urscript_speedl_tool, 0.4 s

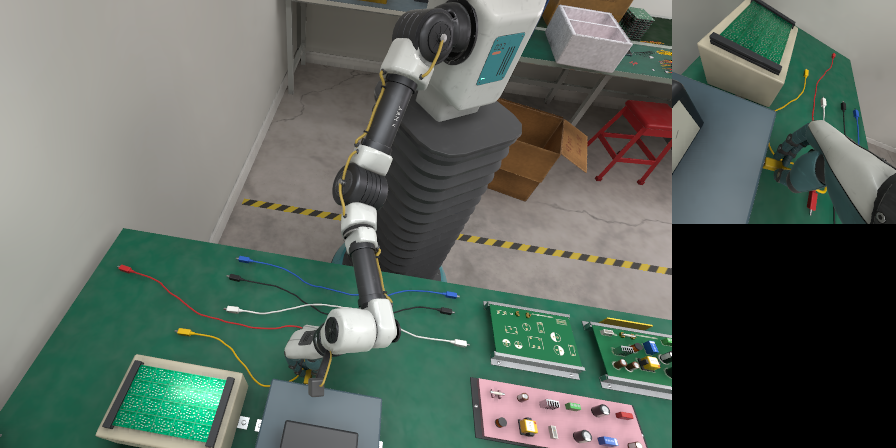R 2 801 221, 17 97 -18, -90 23 37, 8, tips 12 35 125, 24 58 126, 7 58 125, -10 41 64, -22 39 58. Base. Camera 870, 6 78 62, 100 -8 0

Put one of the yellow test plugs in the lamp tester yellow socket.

speedl(in_tool([0.011, -0.003, 0.001, 0.00, -0.01, 0.00]), a=5)
rq_move(255)
set_thumb([0.000, 0.000, 0.000])
set_index([0.000, 0.000, 0.000])
set_middle([0.000, 0.000, 0.000])
set_ring([0.000, 0.000, 0.000])
set_little([0.000, 0.000, 0.000])
set_base([0.000, 0.000, 0.000])
